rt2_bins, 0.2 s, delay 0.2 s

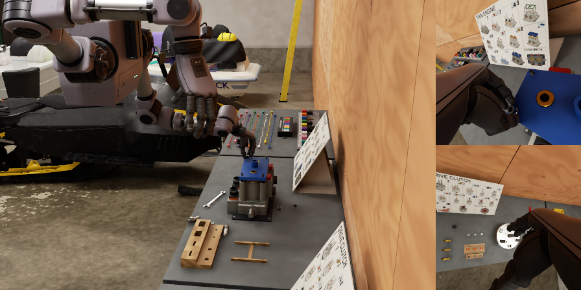R 376 -456 1452, -40 23 -89, 71 -54 -46, 96, tips 15 -12 123, 26 105 124, 5 106 125, -16 106 122, -40 102 103. L 402 519 992, 0 -1 -100, -59 -81 1, 16, tips 15 -32 124, 22 -63 125, 5 -62 125, -11 -40 66, -27 -38 59. Base. Camera 605 -1488 1753, -15 93 -33, 99 15 -2

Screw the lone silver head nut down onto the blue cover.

0 128 128 128 128 128 128 0 128 128 128 128 128 128 128 128 128 128 128 128 128 128 128 127 128 128 128 128 213 214 128 128 128 128 128 128 128 128 128 128 128 128 128 128 128 128 128 128
